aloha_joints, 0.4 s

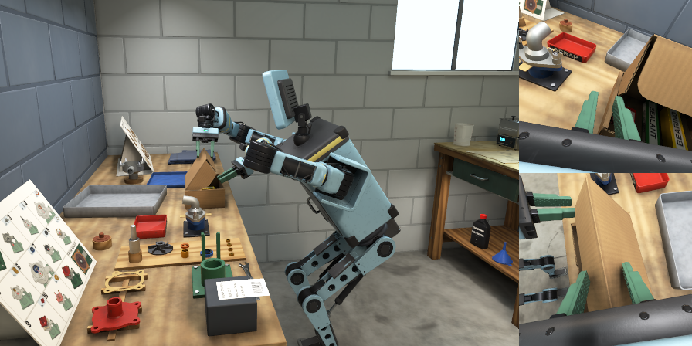R joints 137 40 -72 90 -63 84 -34, 553 -123 190, 7 57 -82, 100 -2 8, 48. L joints 147 16 -95 129 -130 111 117, 499 53 127, 89 15 -43, 18 -98 3, 23. Torso joints 269. Base. Camera 645 1644 578, -18 -95 -26, -98 18 1
[2.563, 0.280, -1.660, 2.256, -2.270, 1.930, 2.038, 0.21, 2.399, 0.702, -1.250, 1.569, -1.108, 1.471, -0.592, 0.44, 0.269, 0.000, 0.000, 0.000]

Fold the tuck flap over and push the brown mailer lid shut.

[2.697, 0.489, -1.686, 2.278, -2.057, 1.851, 1.874, 0.21, 2.358, 0.845, -1.255, 1.889, -1.305, 1.265, -0.541, 0.43, 0.269, 0.000, 0.000, 0.000]
